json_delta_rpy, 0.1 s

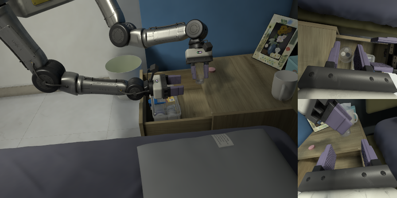R 538 106 578, 80 60 -3, 59 -80 -6, 60. L 604 155 609, 31 -45 -84, -83 -56 0, 33. Camera 922 -577 1100, -50 63 -59, 82 56 -10

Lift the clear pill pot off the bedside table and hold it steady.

{"right": {"position": {"x": 1.3, "y": 2.5, "z": -1.8}, "rotation": {"roll": -0.8, "pitch": -1.0, "yaw": -0.2}}, "left": {"position": {"x": -2.2, "y": -2.3, "z": 0.6}, "rotation": {"roll": 0.2, "pitch": 0.1, "yaw": -0.6}, "grip": 0.01}}
